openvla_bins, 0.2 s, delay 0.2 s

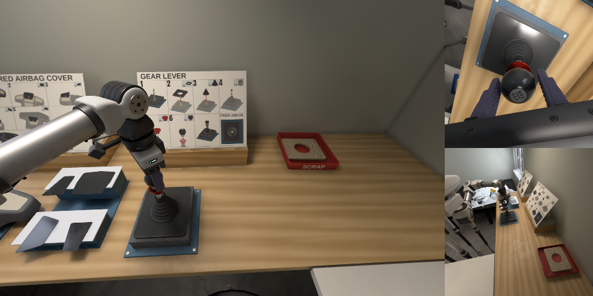R -182 83 489, 1 77 63, -65 -48 59, 56. Base. Camera 576, 0 -77 -63

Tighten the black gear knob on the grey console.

128 128 128 128 162 155 37 128 128 128
